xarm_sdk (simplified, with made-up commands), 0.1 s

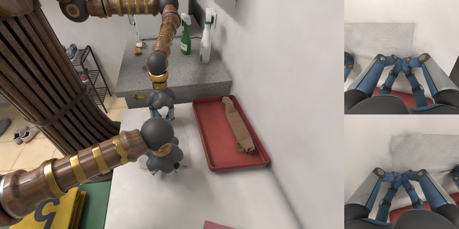R 686 -192 834, -9 21 -97, 40 90 16, 3, tips 0 -12 172, 9 0 172, 0 10 173, -10 -1 172. L 605 -8 836, 9 -22 -97, -92 37 -16, 3, tips 0 13 174, 10 2 172, 1 -9 173, -11 -1 173. Base. Camera 834 -444 1419, -26 62 -74, 94 33 -5
right.set_servo_cartesian([685.9, -191.7, 834.4, 170.6, -9.4, 157.9])
right.set_gripper_position(11)
right.move_thumb(0.0, -11.8, 172.5)
right.move_index(9.2, -0.4, 172.1)
right.move_middle(-0.2, 10.4, 172.5)
right.move_ring(-9.6, -0.6, 171.7)
left.set_servo_cartesian([605.1, -8.3, 835.9, -170.5, -9.5, -113.5])
left.set_gripper_position(11)
left.move_thumb(0.0, 13.0, 173.7)
left.move_index(10.1, 1.8, 172.3)
left.move_middle(0.6, -9.2, 172.7)
left.move_ring(-10.9, -0.9, 173.0)
base.move(0.0, 0.0, 0.0)

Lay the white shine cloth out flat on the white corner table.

right.set_servo_cartesian([686.3, -193.5, 835.4, 170.6, -9.4, 157.9])
right.set_gripper_position(0)
right.move_thumb(0.0, -3.8, 168.4)
right.move_index(-5.2, 0.3, 162.3)
right.move_middle(-0.2, -5.2, 162.5)
right.move_ring(3.7, 0.0, 162.7)
left.set_servo_cartesian([604.6, -7.2, 836.1, -170.6, -9.4, -113.5])
left.set_gripper_position(0)
left.move_thumb(0.0, 3.0, 167.7)
left.move_index(-5.9, -0.4, 162.2)
left.move_middle(0.2, 6.3, 163.1)
left.move_ring(6.0, 0.1, 162.0)
